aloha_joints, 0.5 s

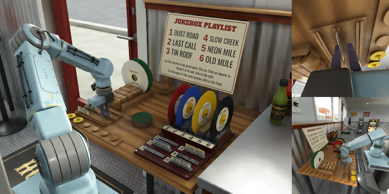R joints -72 56 -55 102 39 63 66, 474 316 36, 0 -1 -100, -100 0 0, 16. Torso joints 499. Base. Camera -250 -561 647, 67 60 -44, 65 -76 -3
[-1.262, 0.975, -0.958, 1.780, 0.676, 1.107, 1.147, 0.22, 0.499, 0.000, 0.000, 0.000]

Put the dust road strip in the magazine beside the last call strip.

[-1.264, 0.975, -0.958, 1.783, 0.679, 1.103, 1.147, 0.00, 0.499, 0.000, 0.000, 0.000]
